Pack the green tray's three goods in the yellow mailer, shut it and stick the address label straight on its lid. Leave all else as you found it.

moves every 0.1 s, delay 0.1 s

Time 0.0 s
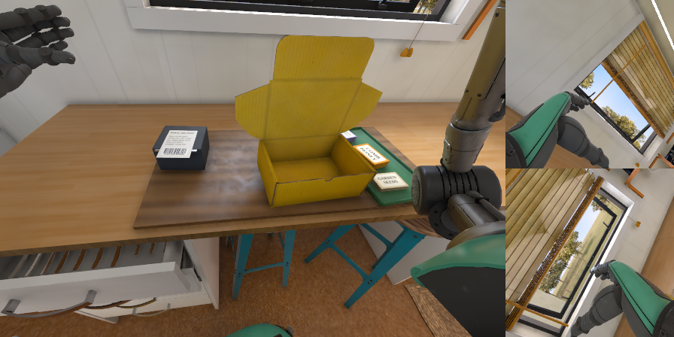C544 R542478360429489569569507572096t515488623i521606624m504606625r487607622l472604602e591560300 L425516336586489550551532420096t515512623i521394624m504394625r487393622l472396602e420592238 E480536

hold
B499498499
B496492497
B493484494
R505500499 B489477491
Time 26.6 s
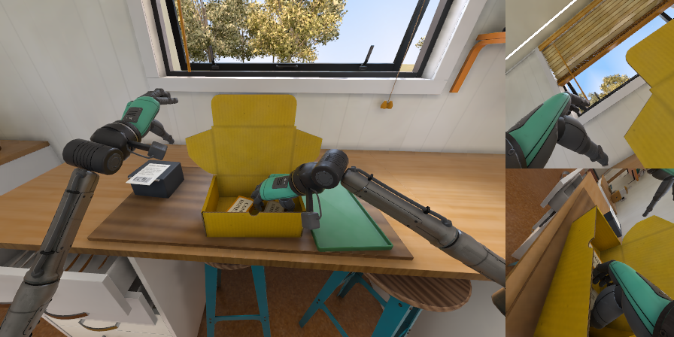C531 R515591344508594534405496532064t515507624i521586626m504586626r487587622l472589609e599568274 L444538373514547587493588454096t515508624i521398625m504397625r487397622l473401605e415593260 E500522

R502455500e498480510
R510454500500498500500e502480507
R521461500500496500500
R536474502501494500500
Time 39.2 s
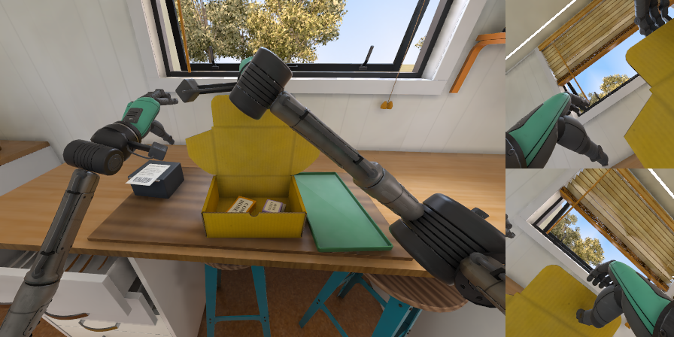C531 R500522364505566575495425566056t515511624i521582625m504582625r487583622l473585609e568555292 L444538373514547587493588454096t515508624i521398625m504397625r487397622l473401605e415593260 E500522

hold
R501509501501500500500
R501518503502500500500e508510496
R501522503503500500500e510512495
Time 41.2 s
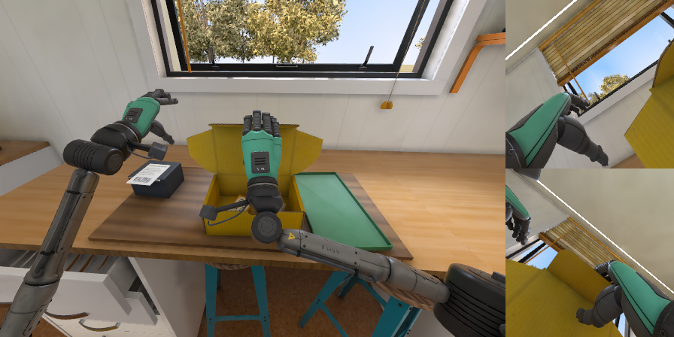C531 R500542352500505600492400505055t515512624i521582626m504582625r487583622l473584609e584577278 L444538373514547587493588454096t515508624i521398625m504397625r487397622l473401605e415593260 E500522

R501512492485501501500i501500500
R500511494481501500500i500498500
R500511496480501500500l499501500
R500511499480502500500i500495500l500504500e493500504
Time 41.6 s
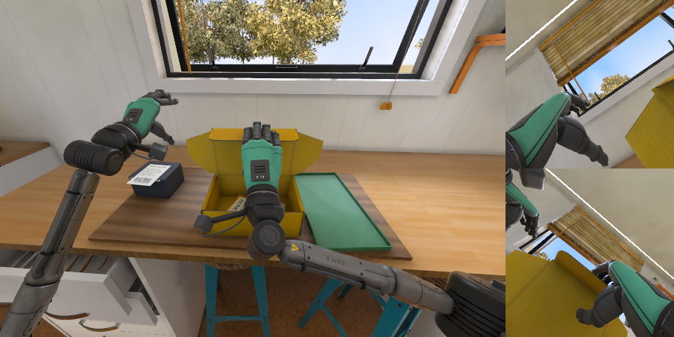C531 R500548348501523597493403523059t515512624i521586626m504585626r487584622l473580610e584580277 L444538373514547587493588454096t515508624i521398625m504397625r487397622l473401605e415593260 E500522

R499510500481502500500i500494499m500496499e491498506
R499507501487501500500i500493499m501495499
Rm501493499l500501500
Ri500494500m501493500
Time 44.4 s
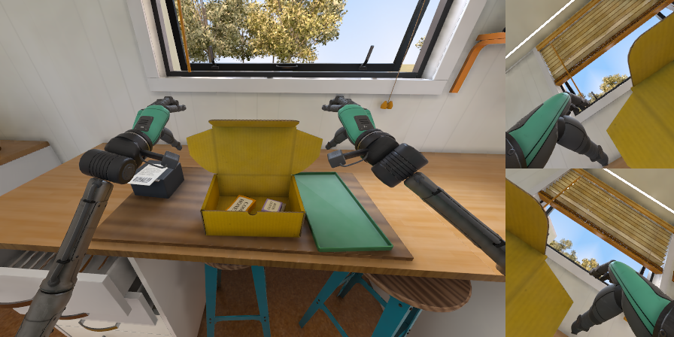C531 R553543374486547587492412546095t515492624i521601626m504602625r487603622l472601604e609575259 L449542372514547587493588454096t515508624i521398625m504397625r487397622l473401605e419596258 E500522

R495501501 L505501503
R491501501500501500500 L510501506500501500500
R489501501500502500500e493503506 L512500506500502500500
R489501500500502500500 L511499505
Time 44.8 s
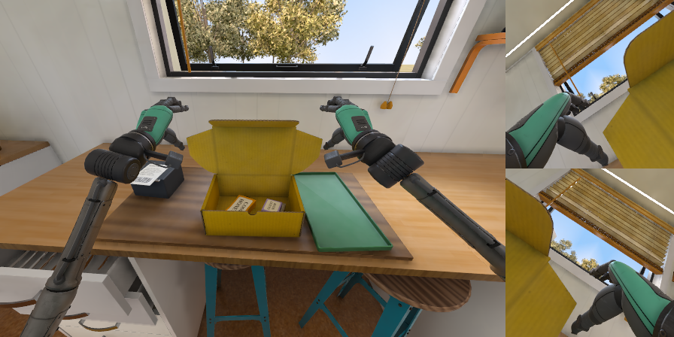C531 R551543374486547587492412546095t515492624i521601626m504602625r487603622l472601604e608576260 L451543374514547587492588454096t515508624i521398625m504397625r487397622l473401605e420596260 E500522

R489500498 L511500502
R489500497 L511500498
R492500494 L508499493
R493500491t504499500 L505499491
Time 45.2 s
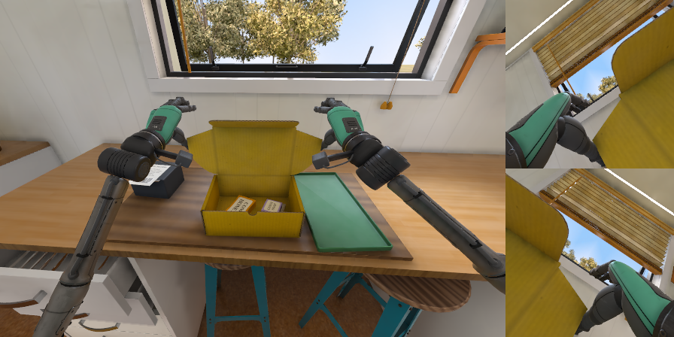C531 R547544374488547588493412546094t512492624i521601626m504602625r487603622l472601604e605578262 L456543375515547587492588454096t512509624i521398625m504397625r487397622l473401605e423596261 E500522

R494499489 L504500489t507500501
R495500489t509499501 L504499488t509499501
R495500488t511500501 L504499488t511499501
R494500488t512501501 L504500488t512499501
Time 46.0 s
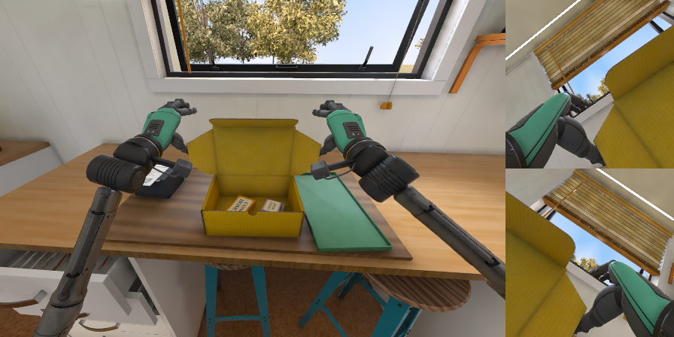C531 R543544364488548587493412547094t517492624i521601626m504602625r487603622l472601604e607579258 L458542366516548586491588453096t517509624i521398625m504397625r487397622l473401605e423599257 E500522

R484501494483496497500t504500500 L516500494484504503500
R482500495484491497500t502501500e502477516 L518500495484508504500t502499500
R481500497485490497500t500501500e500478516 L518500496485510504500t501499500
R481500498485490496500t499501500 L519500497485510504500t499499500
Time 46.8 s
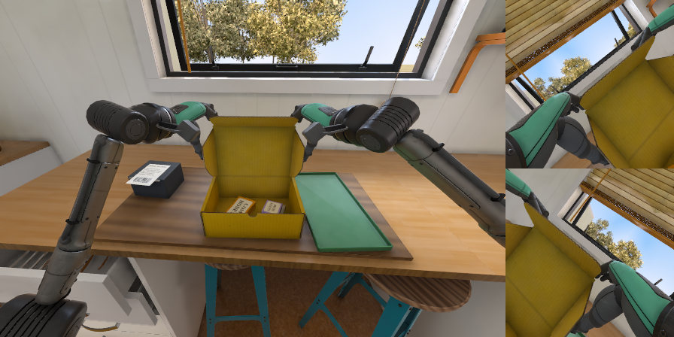C531 R528546361480581554471442576095t516492624i521601626m504602625r487603622l472601604e604564272 L473545361522581554468558425096t517508624i521398625m504397625r487397622l473400605e423584274 E500522

R485500501492494497500t501501500 L514501500492506503500t500499500
L506499499
R499499499500500500500t502502500
Rt502504501 L500498499500499500500
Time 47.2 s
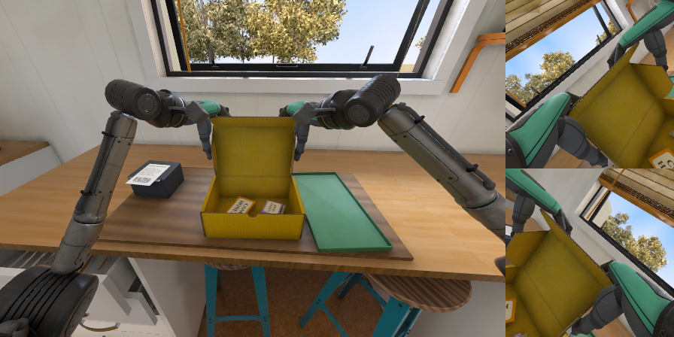C531 R522547361480589542461454580095t515491623i521601626m504602625r487603622l472601604e599560278 L480546361522589541458546422096t514509623i521398625m504397625r487397622l472400605e426578279 E500522

Rt502504501 Lt503498500
Lt503497501
L500500500
Rt502503501 Lt503496501
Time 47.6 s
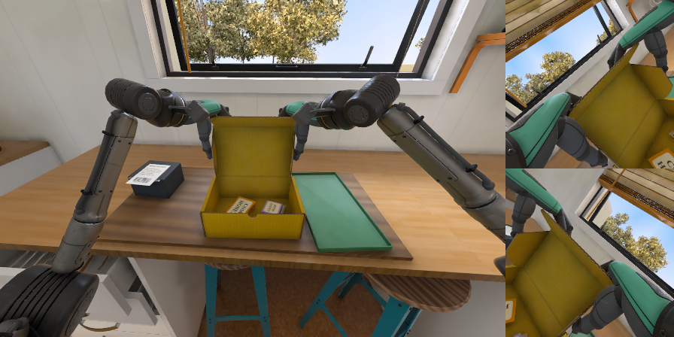C531 R522547361480589542461454579094t515493624i521601626m504602625r487603622l472601604e599560278 L480545361522589541458546422096t514509623i521398625m504397625r487397622l472400604e426578279 E500522

R501501495502500501500 L500502495502500499500
R501505487507500504500t503503500 L499506487507500496500
R500509480511501506500t503502500 L498509480510500494500t503498500e494531474
R500510477512500506500 L498511476511500494500
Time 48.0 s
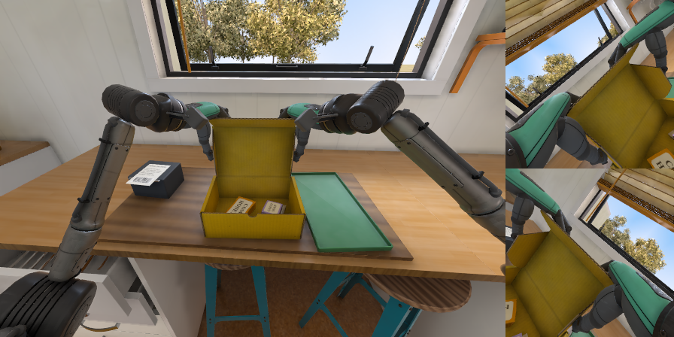C531 R522548359478586546462449577092t515494624i521601626m504602625r487603622l472601604e601562275 L479546359524586545459551424094t515506624i521398625m504397625r487397622l472400604e425582276 E500522

R500511479512500506500 L498512477511499494500
R501514481511500506500 L498514480511499493500
R502517482511500506500 L498516481511500494500
R502518483511501506500i500501499 L497517482512500494500
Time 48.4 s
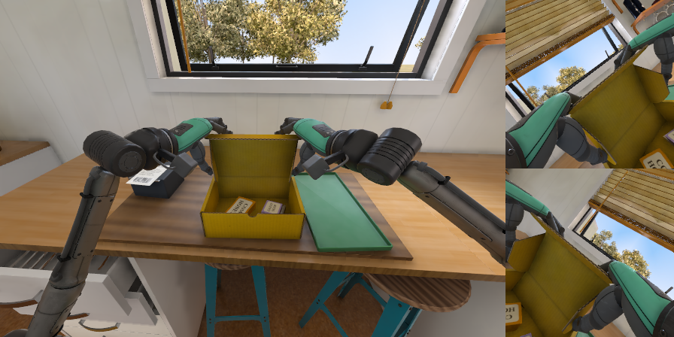C531 R522552350471574560467433566091t516495624i521602626m504602625r487603622l472601604e609570264 L479551350531575559465567434093t516505624i521397625m504397625r487397622l472399604e422595262 E500522

R502517484506500503500 L496517483i500501500
R503516484495498497500e514490488 L495515483496502502500
R504514484487497493500 L495513484487504507500i500501500
R505513484484497492500 L495513485484504509500
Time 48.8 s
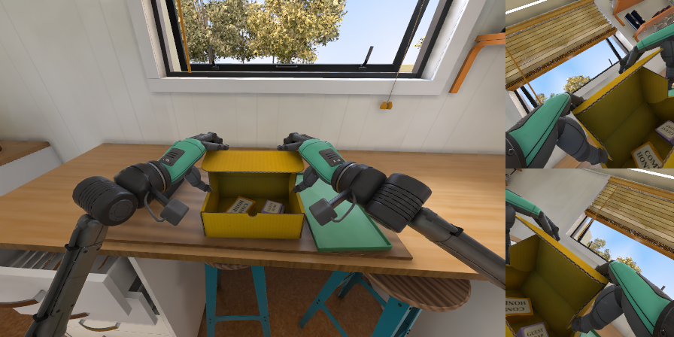C531 R523558343468569565468428562091t516495624i521600626m504602625r487603622l472601604e614573254 L478557342534569564467573440092t516505624i521399626m504397625r487397622l472399604e419602248 E500522

R506501484484498492500i500505498 L495509487484504509500
R508476485484502492500 L496501493485505510500t501499500i500496498
R510457485484506492500t500501500i500504498 L496495498486507510500t498502501
R511452486484507492500t498497500i500503499 L495492500486507510500t498503500i500495498
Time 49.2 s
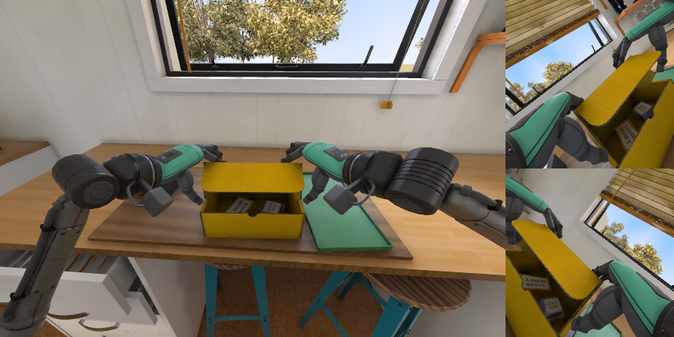C531 R526557335476585546461448576090t517495624i521599626m504602625r487603622l472601604e616564257 L475561336527585544454552428091t518505624i521401626m504397625r487397622l472399604e413595255 E500522

R509461489487505494500t498496500 L496493500488506508500t498503500i500495498
R504479494493502497500 L498495500494503504500i500495498
R501494497498501499500 Li501496498
Li501495497
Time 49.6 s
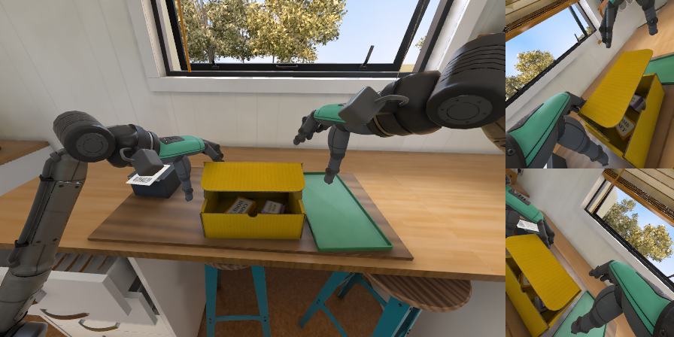C531 R530542330486594532463466586094t516492624i521599626m504602625r487603622l472601604e611555269 L474559336521594527444534425095t515508624i520399626m504397625r487397622l472399604e413586265 E500522

L500500500500500500500i501494497
L500500500i501494497
R499500501t499503500m500498500r500499500l500498501 Li501494497
R488499502499504499500t499509500i500498499m500493500r500493500l500494503 Li501494497
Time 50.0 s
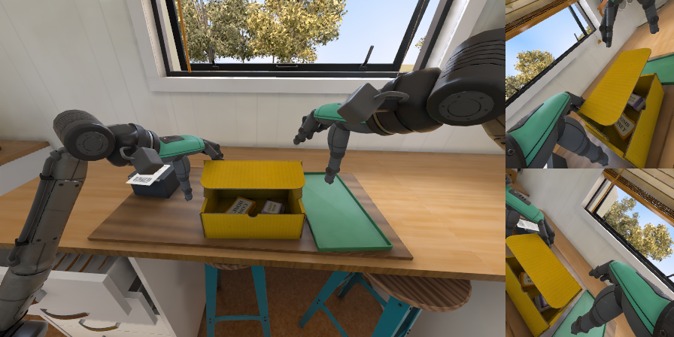C531 R530542330487594532463466586094t516492624i521599626m504602625r487603622l472601604e611554269 L474559336521594527444534425096t515508624i521396625m504397625r487397622l472399604e412586266 E500522

R474498503497508499500t500513500i500493499m500488500r500489500l500490504 Li501494497
R465498503496511499500t500513500m500488500r500489500l500489503 Li501495497
R463498503496511498500t500511500i500496498m500488500r500489500l500490502 Li501495497
R463498503497511498500i500494499m500495500r500495500 Li501496497
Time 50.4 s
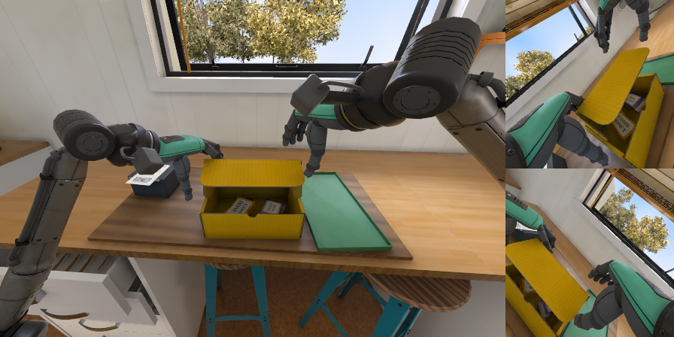C531 R521542331491595529472470591072t515504624i521592626m504591625r487592622l472590609e601552279 L474559336520594527444534425096t515508624i521394624m504397625r487397622l472399604e412586266 E500522

R464498503497511498500i500491500m500495500r500495500e460482524 Li500496497
R464498503497511499500i500495500r500496500e462475519 Li500497498
R465498503497511499500t500499500i501500500m500499500e465470515 Li500497498
R469503503497509499500t500505500i500499500m500499500e472473510 Li501497498
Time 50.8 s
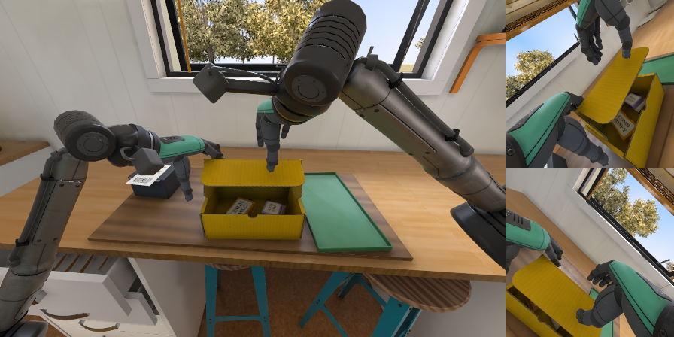C531 R505542332497597524487476596058t515511624i521584626m504583625r487585622l472585609e583544290 L474559336520594527444534425096t515508624i521393624m504397625r487397622l472399604e412586266 E500522

R475508502498506499500t500501500i500499500e481479505 Li501497498
R483511501499503500500t500502500e489486502
R489513500t500498500i500498500e495496501 L501500500
R495514500e500502500 L500502512496504501500i500498498
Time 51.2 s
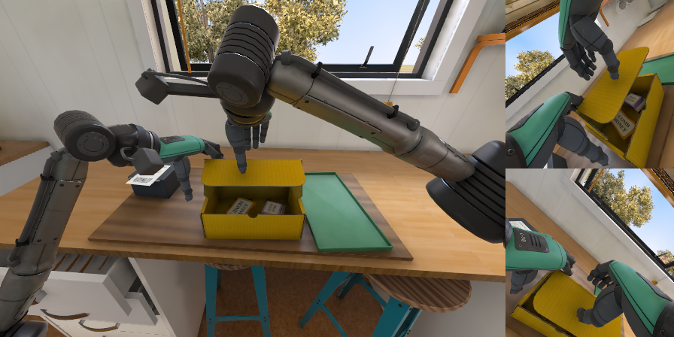C531 R494545333501598521496479598055t515513624i521584625m504583625r487583622l472585609e574534293 L474559336521594527444534425096t515508624i522393624m504397625r487397622l472399604e413586266 E500522

R498513501 L498505528490508501500i500498498
R500510503 L498511535487510501500i500501500
R501507503 L499517536487511501500i500503501
R501504502 L499521535488511501500
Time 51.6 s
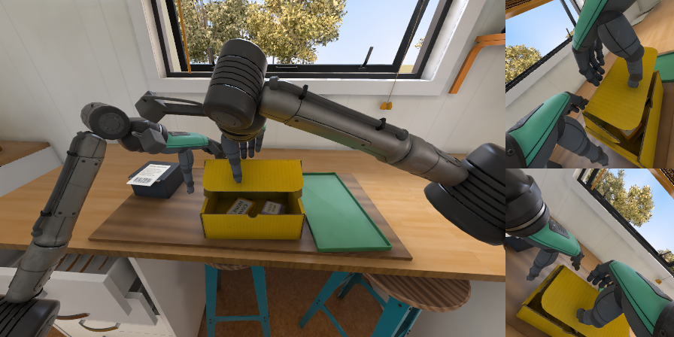C531 R493550334501598521496479598056t515512624i521582625m504583625r487583622l472585609e574536293 L473562345521597513436524427096t515508624i521395625m504397625r487397622l472399604e415581272 E500522

R500503502 L500521534488510501500
R500503503501500500500 L501524530489509502500
R500503504502500500500 L502527524492507502500i500498499
R500503504503500500500 L502524510495504501500
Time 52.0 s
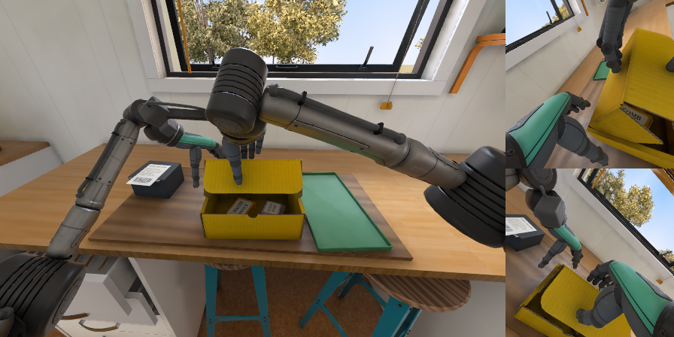C531 R493552335501598521496479598057t515511624i521582625m504583625r487583622l472585609e574537293 L473572359520598492425510435095t515508624i521400626m504397625r487397622l472399604e423572282 E500522

R500504505505500500500 L502516496
R500506505504500500500 L501508492
R500508506502500500500t500502500 L500502496i500496499
R500509509498500500500
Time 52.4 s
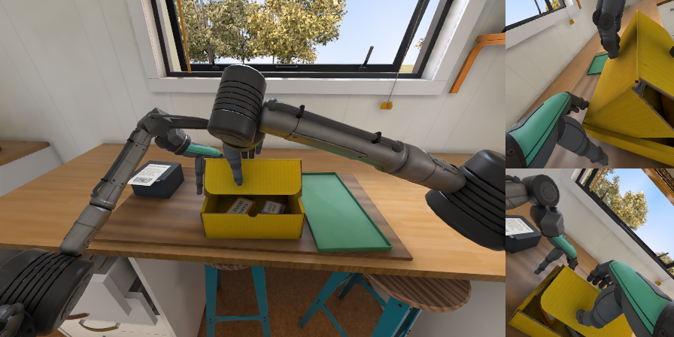C531 R493553337501596526496474596057t515510624i521582625m504583625r487583622l472585609e575538293 L473579359519597486422506437094t515508624i521402627m504397625r487397622l472399604e424573282 E500522

R500510511495500500500 Li500496499
R500512509495500500500
R500514506t500502501
R500515501504500500500
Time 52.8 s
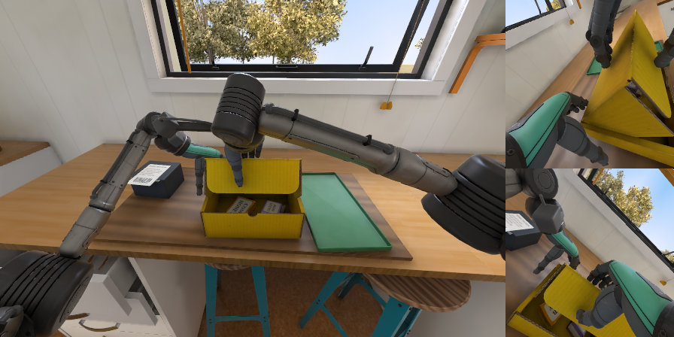C531 R493558340501598521496479598057t515510624i521582625m504583625r487583622l472585609e574540293 L473580359519597487423506437096t515508624i521397625m504397625r487397622l472399604e424573282 E500522

R501516496509500500500 L500500500i500501500
R501518492513500500500r500496500l500497500
R501518491516500501500t501507499i500496500m500498500r500494500l500495500
R501517491517500501500t500508499e509508497
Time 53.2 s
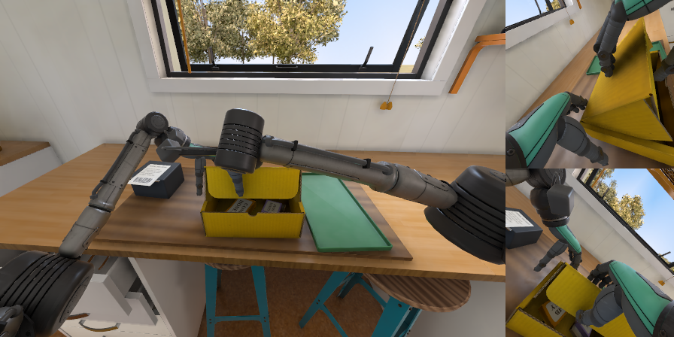C531 R493564339501595532496468595059t515509625i521583625m504583625r487582622l472584609e577544292 L473580359519597487423506437096t515508624i521398625m504397625r487397622l472399604e424573282 E500522

R501516492516500500500r500499500
R500511494511500500500t500506500i500495500r500499500
Rt500505500i500496500
Rt500503500
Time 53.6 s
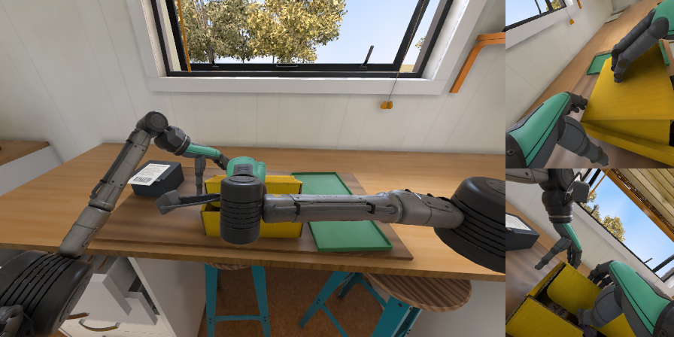C531 R493569336500585552496448585056t515512624i521583625m504583625r487580622l472580609e580546291 L473579359519597487423506437096t515508624i521398625m504397625r487397622l472399604e424573282 E500522

Rt500502500i500497500m500498500
Rt500501500i500498500m500499500r500499500 Lt500498500i500502500m500502500r500502500l500502501
R500501497494500500500t500501500i500499500 L499495503t500493500i500508500m500507500r500507500l500506503
R500501494487500500500t500501500i500501500m500501500r500501500 L498489506t500488500i500512500m500512500r500512500l500511504
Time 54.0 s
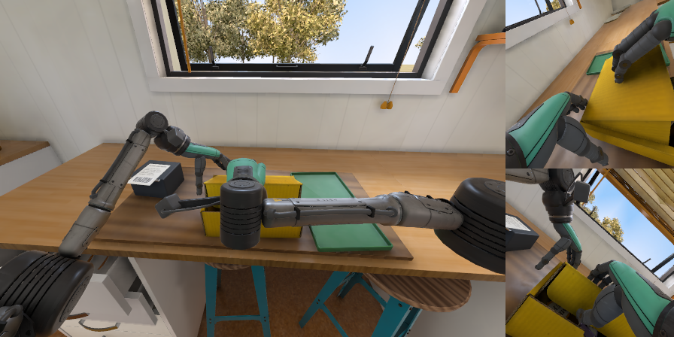C531 R493569336500585553496447585057t515511625i521583626m504583626r487580622l472580609e580547291 L473579359519597487423506437094t515508624i521399625m504398625r487398622l472400605e424573282 E500522

R500501493483501500500t500501500r500501500l500501500 L494481504502499500500t500488500i500512500m500512500r500512500l500511503
R500502492482501499500t500501500i500501500m500501500r500501500l500503500 L489475500504497501500t500489500i500512500m500512500r500512500l500510502
R500504492482500499500t500499500r500502500l500504500e494498502 L483479497507493503500t500488500i500512500m500512500r500512500l500511501
R500505493482500500500t500496500i500502500m500501500r500505500l500506500e495498501 L479490496510489504500t500488500i500512500m500512500r500512500l500513500
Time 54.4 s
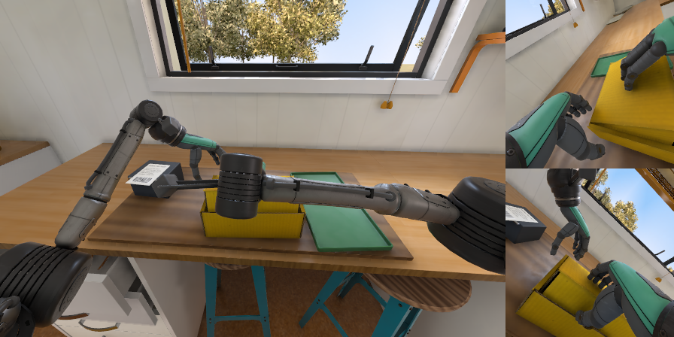C531 R493570333501595533497467594064t515509625i521587625m504588626r487582622l472581609e578547291 L470572361519598490424508436066t515494625i521414625m504412625r488412622l473414609e423570283 E500522

R500506495482500500500t500490500i500509500m500507500r500512500l500510499 L477498495512488504500t500489500i500512500m500512500r500512500l500511500
R499506496483500499500t500486500i500516499m500513499r500515499l500513497 L477499496513488504500t500491500i500512500m500512500r500512500l500509500
R499508496487500499500t500487500i500511500m500515499r500515499l500511496 L477501496512487505500t500491500i500505500m500507500r500505500
R500510497492500500500m500514499l500509496 L477501496512487505500t500497500i500504500m500505500r500505500
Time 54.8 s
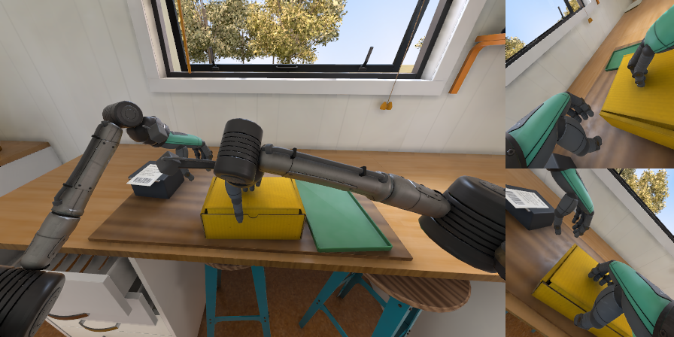C531 R493573330502600507496493600082t515499625i521597626m504596625r487594622l472593608e575547292 L461570360513599509435515425037t515480625i521429626m504428625r488427622l473428609e414575276 E500522

R501508498 L478501497512487504500t500496500m500503500r500503500
R501504498 L478501497512488504500i500502500m500501500e487514479
R502496499m501503500 L478502497512488505500t501488497i500507498m500503499
R505486501499500499500 L478502497512487505500t500499500i500501500m500501500
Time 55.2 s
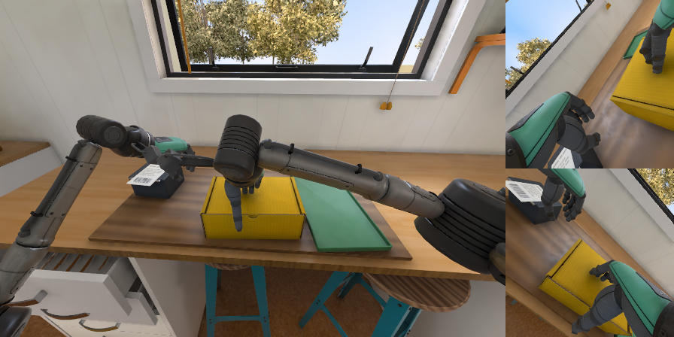C531 R493574328502600501496499600096t515492624i521603625m504607624r487603621l472601604e575548292 L450570359502596529449526418027t515475625i521433626m504433625r488432622l473430610e407581267 E500522

R520480503501498496500m500496501 L478500496512487505500t499500500i500499500
R538482504502497492500m500494501 L478500494512487505500
R548485504503496490500e536487488 L479499492512487505500
R551487504503495490500m500497500 L480499492512487504500t500501500
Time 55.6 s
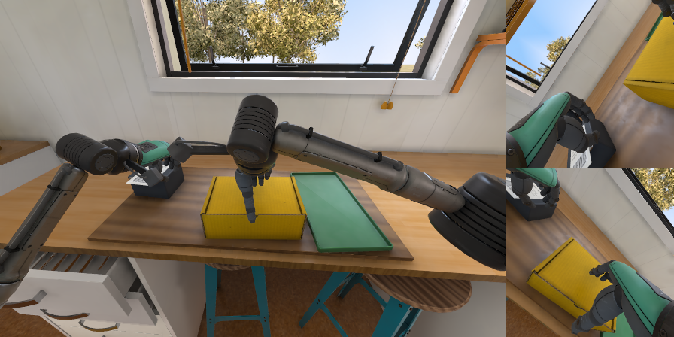C531 R502568329508600502494498600096t515492624i521602626m504606625r487603621l472601604e581545291 L440570357488588545463538415023t515472624i521434625m504434625r488433622l473430610e403586257 E500522

R551488505503495489500 L479499492512487504500
R550488505503495489500 L479498492512487505500
R550488505503495489500 L480496493512487505500
R549488505503495490500 L480494494512487505500
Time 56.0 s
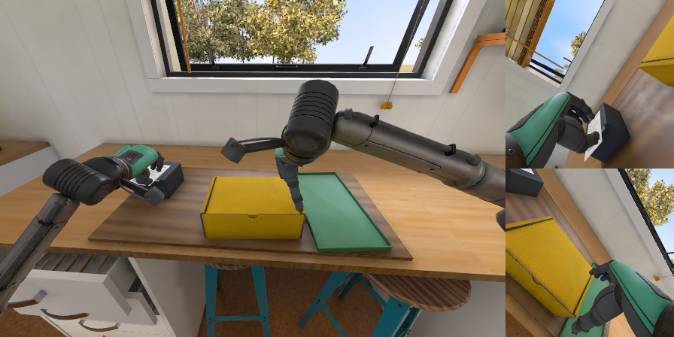C531 R524563332523597508486495599095t515492624i521602626m504603625r487603621l472601604e596541283 L431569354472578557476552418024t515473624i521434625m504434625r488433622l473431610e400590247 E500522

R533492503502497493500 L480494495512487505500
R513497501 L481494496512488505500
L483506497510490504500
L488519498508492503500
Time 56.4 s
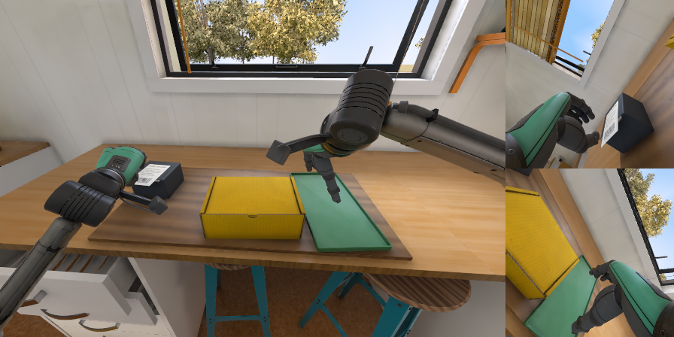C531 R539559334532594513480493598095t515492624i521602626m504603625r487603621l472601604e605540277 L421566352456564563487565425024t515473624i521434625m504434625r488433622l473431610e402595241 E500522

L494517499504495502500
L499507499
hold
L500500500
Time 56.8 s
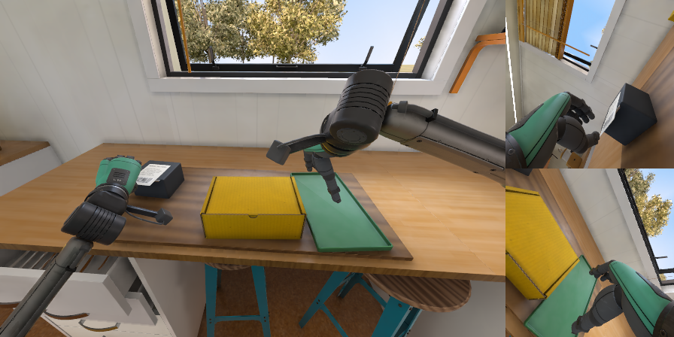C531 R539559334532594513481493598095t515492624i521602626m504603625r487603621l472601604e605540277 L418571351450558564490570429024t515473624i521434625m504434625r488433622l473431610e405598236 E500522

hold
L500506503
L500513506
L501514508
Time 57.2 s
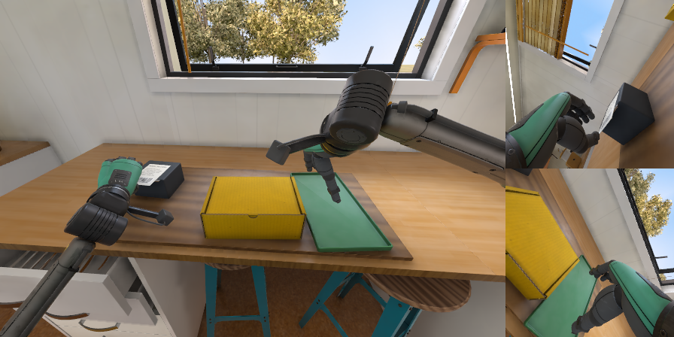C531 R539559334532594513481493598095t515492624i521602626m504603625r487603621l472601604e605540277 L418573352450558564490569429024t515473624i521434625m504434625r488433622l473431610e405599236 E500522

L502512509
L502507509
L502504510
L501501510
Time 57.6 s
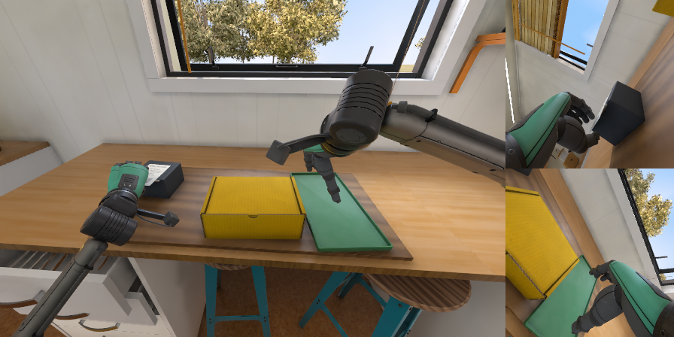C531 R539559334532594513481493598095t515492624i521602626m504603625r487603621l472601604e605540277 L419577356450558564490569429024t515473624i521434625m504434625r488433622l473431610e408600236 E500522

L501501510
L501501506
hold
L500500500
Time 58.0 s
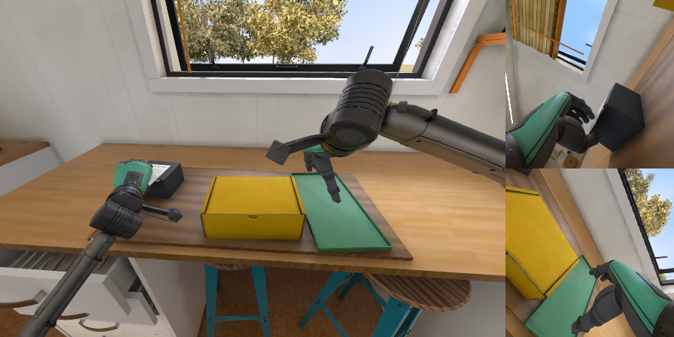C531 R539559334532594513481493598095t515492624i521602626m504603625r487603621l472601604e605540277 L419578360450558564490569429024t515473624i521434625m504434625r488433622l473431610e409600240 E500522

hold
R499500500 Lt500499500i500501500m500502500r500502500l500502500
R491504502496501499500e491496508 L500498499t500496500i500504500m500505500r500505500l500505500
R480508504492503498500 L500496498m500505500r500505500l500506500
R473511506490503498500 L499496499t500496500i500504500m500505500r500505500l500506500
R472511506490503498500e471491519 L498496499t500496500i500504500m500505500r500505500l500506500
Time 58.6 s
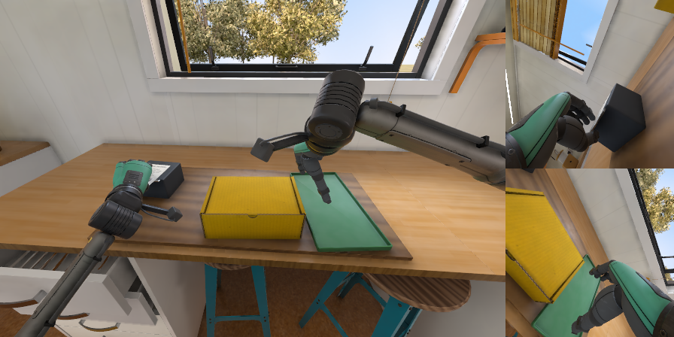C531 R533562334534594504483501599095t515492624i521602626m504603625r487603621l472601604e600539281 L419577359450558564490569429017t515470624i521438625m504438625r488438622l473436610e409600240 E500522

R482508504493503499500e481488511 L499496498t500496500i500504500m500505500r500505500l500506500
L501495497t500496500i500504500m500505500r500505500l500506500
L501495497t500496500i500505500m500505500r500505500l500506500
L501495498t500496500i500505500m500505500r500505500l500505500
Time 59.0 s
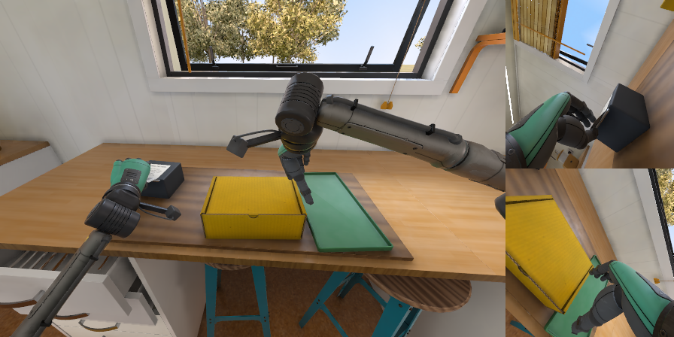C531 R527564336536593496486510599095t515492624i521602626m504603625r487603621l472601604e592536286 L419575358450558564490569429007t515465624i521442625m504444626r488444622l473443610e409600240 E500522

L500496499t500496500i500505500m500504500r500505500
L499495501t500496500i500505500
L500491502t500496500i500503500
L501485504t500498499i500502499m500502499r500504500l500503500
